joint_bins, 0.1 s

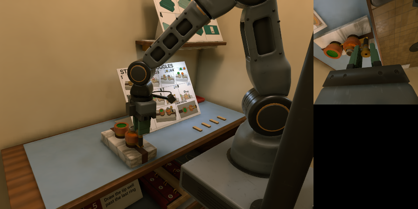R joints -38 12 125 0 43 -43, 341 218 983, 0 0 -100, -99 15 0, 23. Torso joints 528. Base. Camera -129 553 1291, 71 -60 -36, -64 -77 3

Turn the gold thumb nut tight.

128 128 128 128 128 174 33 128 128 128 128
